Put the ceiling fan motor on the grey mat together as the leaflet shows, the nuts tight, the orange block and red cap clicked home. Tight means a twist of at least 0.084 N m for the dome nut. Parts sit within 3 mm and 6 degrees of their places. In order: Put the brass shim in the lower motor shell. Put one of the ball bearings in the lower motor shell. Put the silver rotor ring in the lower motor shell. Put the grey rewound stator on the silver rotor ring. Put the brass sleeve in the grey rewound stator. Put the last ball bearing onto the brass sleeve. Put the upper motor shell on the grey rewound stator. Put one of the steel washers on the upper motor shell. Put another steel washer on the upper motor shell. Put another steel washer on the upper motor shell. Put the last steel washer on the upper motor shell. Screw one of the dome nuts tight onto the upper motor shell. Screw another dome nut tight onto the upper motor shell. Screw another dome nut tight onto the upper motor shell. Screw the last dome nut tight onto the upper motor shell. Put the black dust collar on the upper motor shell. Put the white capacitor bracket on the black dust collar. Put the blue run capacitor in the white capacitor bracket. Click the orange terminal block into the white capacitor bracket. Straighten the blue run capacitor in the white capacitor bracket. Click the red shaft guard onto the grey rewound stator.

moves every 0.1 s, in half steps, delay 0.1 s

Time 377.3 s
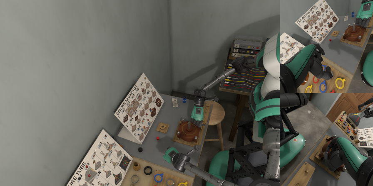C544 R562793462500600500473500404001t518534606i519559608m506543570r491540562l479540556e638726523 L515760384515599509552500415031t516485607i516422608m506456575r490460566l478461559e576682305

Ri504480486m500500497r500500497l500500498
hold
Rm500500497r499501497l500501498
R500500500500504500500
R500500500500510500500
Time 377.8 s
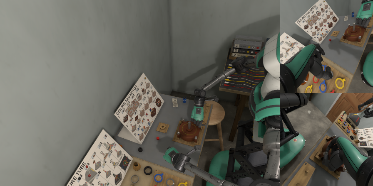C544 R562793462500600500473500404001t517534607i518558608m506543566r490540558l479540553e638726523 L515761384515599509552500415031t516485607i516422608m506456575r490460566l478461559e576682305

R500500500500516500500m500501498r500501499l500501499
R500500500500518500500
R501500502500522500500
R501500502500526500500m500501499r500502499l500500499
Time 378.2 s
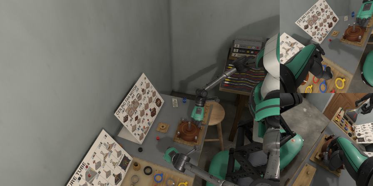C544 R562793462500600500463500407002t517534607i519558608m506544563r490541557l478542552e640726523 L515760384515599509552500415031t516485607i516422608m506456575r490460566l478461559e576682305

R501500502500528500500t504517490i503484489
R501500502500528500500e515496506
R500500503500528500500t504513493i502487492
R500500503500528500500t504510494i501489493l500501500
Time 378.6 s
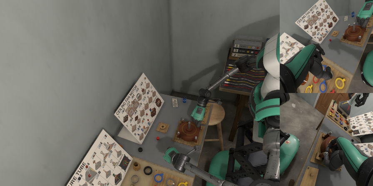C544 R562793462500600500445500416002t515535606i519558608m506545562r490543556l478542551e644726524 L515760384514599509552500415031t516485607i516422608m506456575r490460566l478461559e576682305

R501500502500528500500t504512493i501487492
R501500502501528502500t505514492i502485491
R501500502500528500500t505517490i503484489l501500500
R503500500502526499500t505519488i502482487
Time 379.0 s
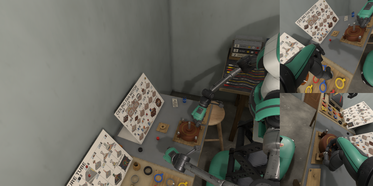C544 R562793462500600500429500429002t516534607i520558608m506545562r490543556l478542551e648727524 L515761384515599509552500415031t516485607i516422608m506456575r490460566l478461559e576682305

R500500500500500500500t507521487i503480486
hold
hold
hold
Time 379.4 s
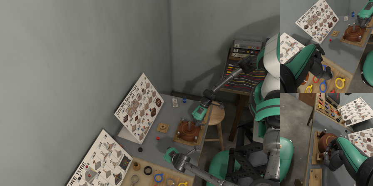C544 R562793462500600500426500433002t515534607i519558609m506545562r490543556l478542551e648728524 L516760384514599509552500415031t516485607i516422608m506456575r490460566l478461559e576682306

hold
Rt507520487i503481486 L498502501500498500500t500499500i500501500
R500498500t504510495i502490495 L488508510502490499500t501495499i501505500
Rt499500500i499500500 L475518523503482497500
Rt499499500i499501500 L462526533503472497500t501496499
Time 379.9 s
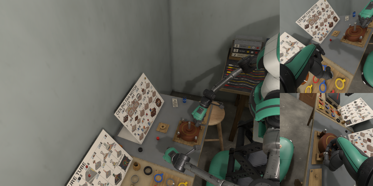C544 R562793462500600500426500433002t515534607i520558609m506545562r490543556l478542551e648728524 L514761385514598510555500416029t516483607i516423608m506456575r490460566l478461559e575683306

R501494502t499498500i499502500 L456532538505466496500t500497499i500503499m500500499r500500499
R502476506500502500500t501497500i500503500 L453534540505462496500t499500500i500501500m499500500r500500499
R504458515500504500500t500496500i499504500 L451536542505462496500t500499500i500503499m500500499
R510454541497516500500t501497500i499505500m500499505r500499502l500499501 L451534542506462498500t500495499i501507498m500500497r500500498l501499498
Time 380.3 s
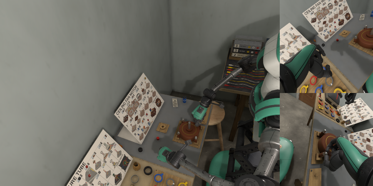C544 R562791462500600500426500433005t514532607i519560609m506545562r490543556l478542551e649727525 L505768392515598516573500431022t516479606i517428607m506456574r490460566l478461559e568687312

R515458567495528497500t502498500i499503499m500498507r500498506l501498505 L451534542504462499500t501500500i500499500m501500500r500500501l501500500
R521464583493534495500m500499508r500498504l500498504 L451534542504462499500m500500501r500500501l500500501
R523466589495536497500t502500500m500500506r500497504l500498505 L451534542506462498500t500503501
R523468589495536497500m500500504r500498504l500499504 L450534540506460498500
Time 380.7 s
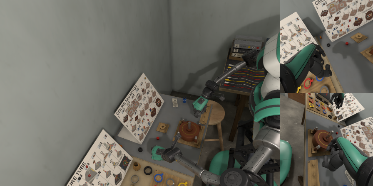C544 R565782475501600497415499447010t516529607i518564608m506543569r490541560l479540554e657719531 L495775402512596524589501454021t517478606i517428607m507456573r490460566l479461559e560692321

R522466588495536497500m500500503l501499504 L450534540504460499500e473538553
R522466588495536497500l501500502 L451534542506462501500e479538553
R523466589495536497500r500501501 L451536542507462502500
R524466591495536497500r500501501l500500501 L451534542507460502500
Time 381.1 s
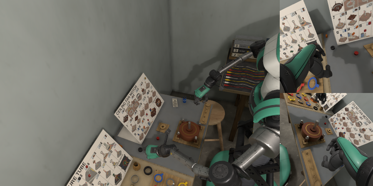C544 R570774494501600492404499472010t517529607i518565608m506543574r490539564l479539559e669707537 L484783411506595531598500480023t517479606i517427607m506456574r490460566l478461560e554700332

R525468588494536499500r500501501 L453534540506460501500
R523468589494536499500r500500501 L453534540504462502500
R523468589494534499500 L451536542505462503500
R522468585494534499500 L451536542507462502500
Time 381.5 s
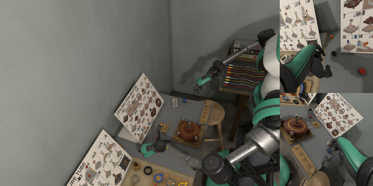C544 R575767513499599487400499499010t517529607i518565608m506543574r490540565l479539560e677691540 L473790419497593536600501508023t517479606i517427607m506456574r490460566l478461560e551710346

R520472576494530499500 L454534539506462501500
R515478557496522498500 L465536530503470500500
R510486538499516498500 L478534520501480502500
R505492519 L489524509
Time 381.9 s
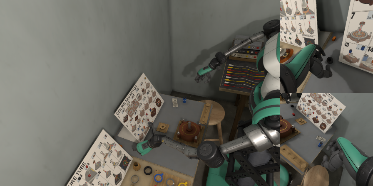C544 R579761529496599483402500520010t517529607i518565608m506543574r490540566l479539560e681678539 L464798428488592538595500532023t517479606i517427607m506456574r490460566l478461560e551718367

R503498503500502500500 L496512501
R502498499 L499504498
hold
R500500500 L502500499500498500500
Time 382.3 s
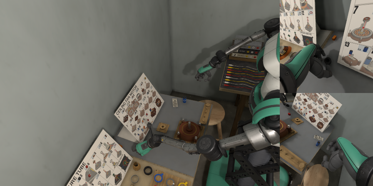C544 R580760531496598483403500524010t517529607i518565608m506543574r490540566l479539560e682676539 L462801429485591538593500536023t517479606i517427607m506456574r490460566l478461560e553719373

hold
L499500498
hold
hold
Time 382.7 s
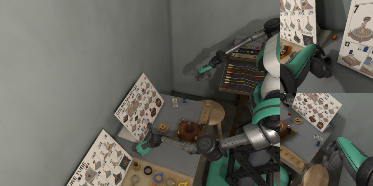C544 R580760531496599483403500524010t517529607i518565608m506543574r490540566l479539560e682676539 L462802429485591538593500537023t517479606i517427607m506456574r490460566l478461560e553719374

hold
L490514503
L484530505500502500500t500497500i500502501
L491530505t500495500i500504501e529498613
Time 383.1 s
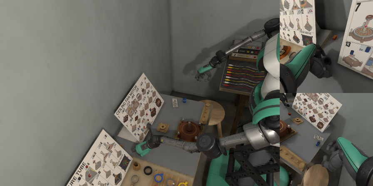C544 R580760531496599483403500524010t517529607i518565608m506543574r490540566l479539560e682676539 L461804429485591538593500536023t517479606i517427607m506456574r490460566l478461560e553719377

L498516501501500502500t501495500i501505500e525496582
Li501505500e513498536
Li501505500
Lt500501500i500501500
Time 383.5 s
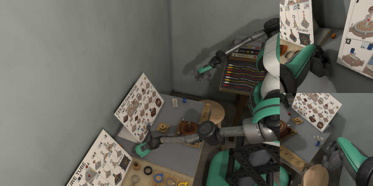C544 R580760531496598483403500524010t517529607i518565608m506543574r490540566l479539560e682676539 L460807429485591538593500536015t517474607i517432608m506456574r490460566l478461560e557719393

Lt500500499i500502499l501500499
L498498501t500497499i501503498m500500497r500500497l501500497
L490480510500502503500t500495498i501505497e482494465
L501474507m500500497r500500497l501500497e462484415
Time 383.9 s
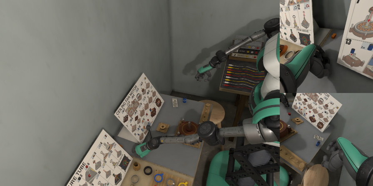C544 R580760531496599483403500524010t517529607i518565608m506543574r490540566l479539560e682676539 L460806430485591539593500536014t517474606i518434607m506456572r490460564l479461558e557719393

L519484495499502498500t500494498i500506498m500500497r500500497l501500497e464480404
L527486492500502497500m500500497r500500497e475484425
L536476507500510497500m500500497r500500497l500500498e482484427
L559466516500518500500i501507498m500500497r500500497l500500498e484480413
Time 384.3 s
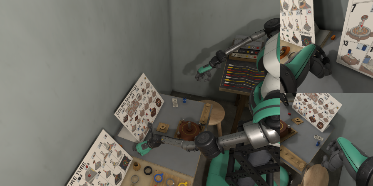C544 R580760531496599483403500524010t517529607i518565608m506543574r490540566l479539560e682676539 L463802430485591538594501534014t517474607i517434607m506456568r490460561l479461555e551716376

L580464523500524500500e488478412
L590462525502526499500m500500497r500499498l500499498e494476423
L595462526500528497500e499478434
L595462526500530497500e502478445
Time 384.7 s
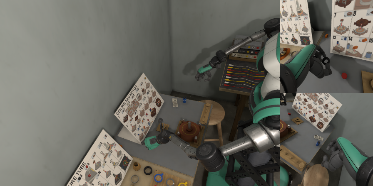C544 R580760531496599483403500524010t517529607i518565608m506543574r490540566l479539560e682676539 L483793436493591540599501515014t517474607i517434608m506456565r491460558l479460552e549710355

L594460527502530499500m500499498r499499499l500499499e502478455
L595460529500528500500
L595462529499528498500
L594462527500530497500r500498499l500499500
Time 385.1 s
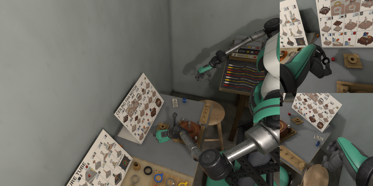C544 R580760531496599483403500524010t517529607i518565608m506543574r490540566l479539560e682676539 L501786441500591540600501498014t517474607i517434608m506455563r490459557l478459551e549707348

L594462527502530499500
L597462528500528500500e497482487
L595462526499528498500
L591460527499528498500
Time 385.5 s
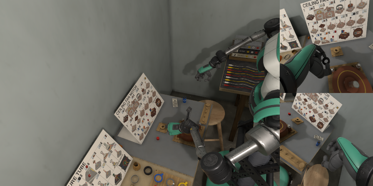C544 R580760531496599483403500524010t517529607i518565608m506543574r490540566l479539560e682676539 L522778446508592539597501477014t517474607i517434608m506455563r490457556l478458551e550704343

L581470525502524499500
L563486518502518499500
L541500513499512498500
L518504506
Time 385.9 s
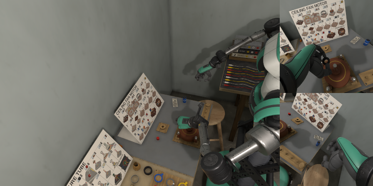C544 R580760531496599483403500524010t517529607i518565608m506543574r490540566l479539560e682676539 L538773451515592537592500462014t517474607i517434608m506455563r490457556l478458551e550703342

L504506502500502500500
hold
hold
hold
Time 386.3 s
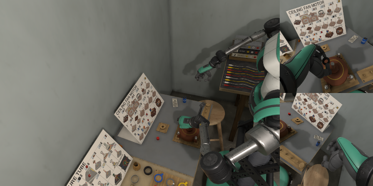C544 R580760531496599483403500524010t517529607i518565608m506543574r490540566l479539560e682676539 L539774452516592537592500460014t517474607i517434608m506455563r490457556l478458551e549704343

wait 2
L500498500502500496500
L500494500504500492500
L499492498502500490500
L500492500502500490500
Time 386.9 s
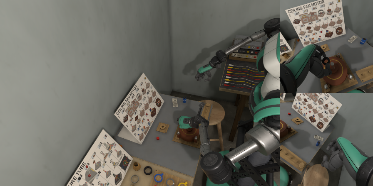C544 R580760531496599483403500524010t517529607i518565608m506543574r490540566l479539560e682676539 L539773452518591538592498460014t517474607i517434608m506455563r490457556l478458551e550703343

L504494502
L508498504
L509500505
L509500505
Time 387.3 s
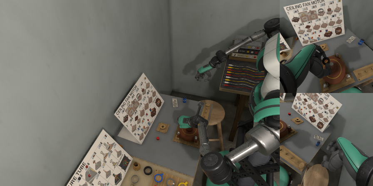C544 R580760531496599483403500524010t517529607i518565608m506543574r490540566l479539560e682676539 L540772452522589539592495460014t517474607i517434608m506455563r490457556l478458551e549702342

L509500505
L509500505e495496507
L509500505e495496507
L509500505
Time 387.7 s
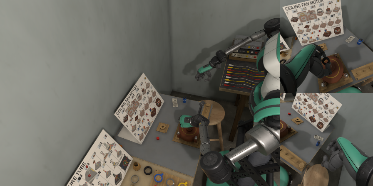C544 R580760531496599483403500524010t517529607i518565608m506543574r490540566l479539560e682676539 L542773453522589539592494460014t517474607i517434608m506455563r490457556l478458551e549703343

L509500505
L508498504
L507502502
L506508501
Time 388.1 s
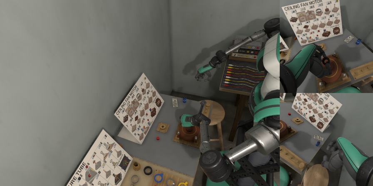C544 R580760531496599483403500524010t517529607i518565608m506543574r490540566l479539560e682676539 L544772454522589539592495460014t517474607i517434608m506455563r490457556l478458551e549703345

L503510500
L500510500
L500510500
L500512500
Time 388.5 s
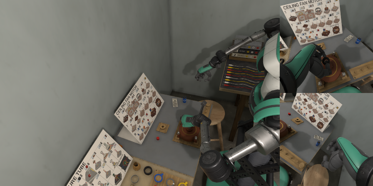C544 R580760531496599483403500524010t517529607i518565608m506543574r490540566l479539560e682676539 L544774455522589539592494460014t517474607i517434608m506455563r490457556l478458551e549704345

L500512500
L500512500
L500508500
hold
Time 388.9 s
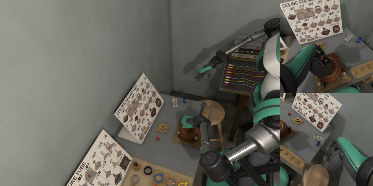C544 R580760531496599483403500524010t517529607i518565608m506543574r490540566l479539560e682676539 L544777454522589539592494460014t517474607i517434608m506455563r490457556l478458551e549706345

hold
L500520500
L502540499
L502548499
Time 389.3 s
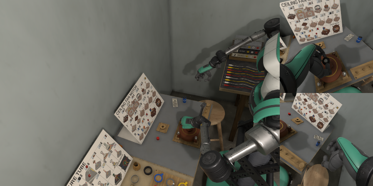C544 R580760531496599483403500524010t517529607i518565608m506543574r490540566l479539560e682676539 L544779455522589539592495460014t517474607i517434608m506455563r490457556l478458551e550707346

L500544500
L500534500
L502522499e501506507
L502510499
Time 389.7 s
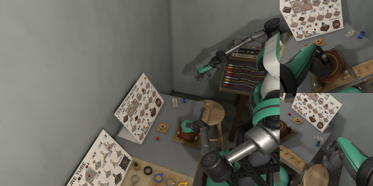C544 R580760531496599483403500524010t517529607i518565608m506543574r490540566l479539560e682676539 L544788455522589539592494460014t517474607i517434608m506455563r490457556l478458551e552712347

hold
L500500500
hold
R497502500t500497500i499503500 Lt500496498i501505498
R482514499498504501500t500495500i499505500 Lt500499499i500502499
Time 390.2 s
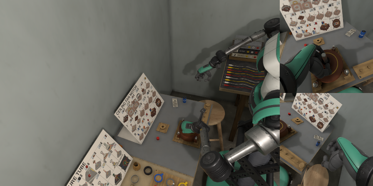C544 R580760531496599483403500524010t517529607i518565608m506543574r490540566l479539560e682676539 L544790454522589539592494460014t517474607i517434608m506455563r490457556l478458551e551712348

R463528499496508501500 L499498498t500501500i500499500
R442542498496512501500 Lt500502500
R429552498497514503500 L497496497t500503500i500498500
R423558497495516504500 L492486483t500503500i500497500
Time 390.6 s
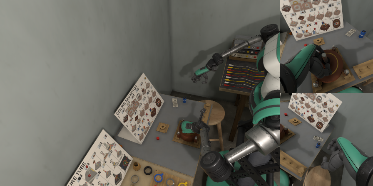C544 R572766531495598481404500529017t517525607i517569608m506543574r490540566l479539560e678689540 L544790454522589539592495460015t517474607i517433608m506455563r490457556l478458551e551712348

R422558499495516504500e439594482 L485474466500502500500t499504500i499495500m500500502r500501501l500501501
R422558496495516504500 L476466445497510503500t499502500m500501506r500500503l500500503
R422556496497516503500 L468466425494518505500m500502507r500501504l500501504
R423558497497516503500 L464468416492522506500m500501507r500502507l501503504
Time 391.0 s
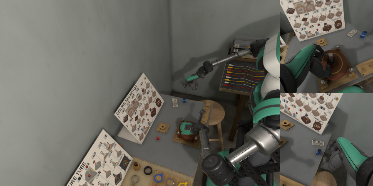C544 R555778530490597477408500540017t517524607i517570608m506543574r490540566l479539560e665709536 L541785448522590537591495458022t516479607i517428608m506456565r490458557l478459552e551706341

R423558500495516504500 L462466415492524506500i500500499m500500505l501502504e511430440
R425558499495516504500 L464466416492524506500m500499504r500501505l501501504e515428445
R429556498498516504500 L464466416492524506500r500500502l500500502
R448550499498512504500 L462468415493524508500r500500501l500500502
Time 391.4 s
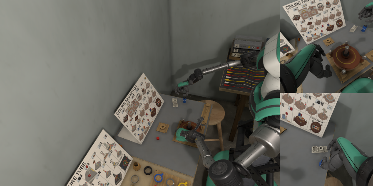C544 R537792529486596474414501551017t517524607i517570608m506543574r490540566l479539560e646725526 L533777427523593527581497442021t516478607i517428607m506456573r490460565l479461558e556689325

R469544499500508503500 L463468412493524508500r500500501e535458451
R487526503 L464466414492524509500e544474449
R498512501 L465466415492524509500e546484452
R501502502 L465466415495526509500
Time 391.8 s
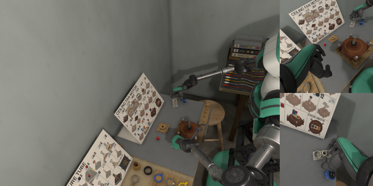C544 R531800529484595474416501555017t517524607i517570608m506543574r490540566l479539560e641728522 L526771410521596520572498431022t516478607i517428607m506456574r490460566l478461560e562683316

L466468417495526509500
L467468421495524509500
L472472430495522507500
L479480448497516505500
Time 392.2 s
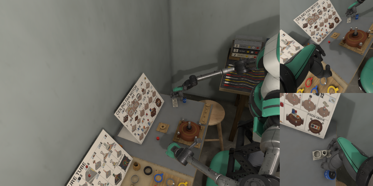C544 R531800529483595474416500555017t517524607i517570608m506543574r490540566l479539560e641728521 L518764392517598513559500419022t516478607i517428607m506456574r490460566l478461560e572681308

L485486466497510503500
L492494483498506501500
hold
hold
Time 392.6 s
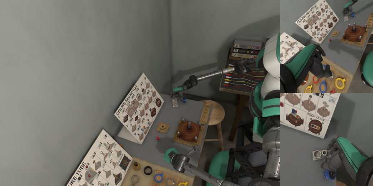C544 R531800529483595474416500555017t517524607i517570608m506543574r490540566l479539560e641728521 L515761384515598510552501414022t516478607i517428607m506456574r490460566l478461560e575681306

hold
R492514499500498500500
R483528498t500503500i500497500
R486532496t500505500i500495500
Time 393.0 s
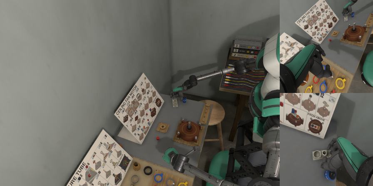C544 R530801529483595474416500554017t517524607i517570608m506543574r490540566l479539560e640729521 L515761384515598510552501414022t516478607i517428607m506456574r490460566l478461560e575681306

R493528498i500495500
R500516500i501495500
Ri501495500
R501500502t500502500i501495500
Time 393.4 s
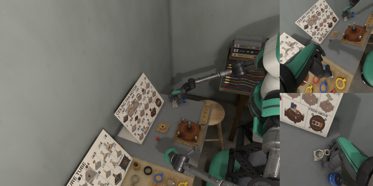C544 R528807528483595474416500554010t517529607i517565608m506543574r490540566l479539560e636730518 L515761384515598510552500414022t516478607i517428607m506456574r490460566l478461560e575681306

Rt500499499i500498499
Rt500503498i500497497m500500498r500501498l500500498
R502496499t501506497i501494496m500500497r500500497l501500497
R504478492t501507497m500500497
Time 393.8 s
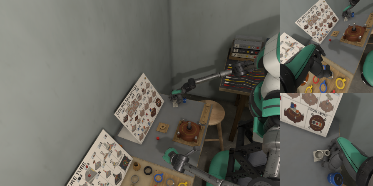C544 R528807529483595474416500554009t517529606i518562608m506543574r490540565l479539559e636730518 L515761384515598510552500414022t516478607i517428607m506456574r490460566l478461560e575681306

R506458482500502500500t501507497i502492497m500500497r500500497l501501497
R515448455500508500500m500500497r500500497
R528448429500512500500i501491496m500500497l500500498
R532446415500512500500m500500497r500500497l500500498e547508501
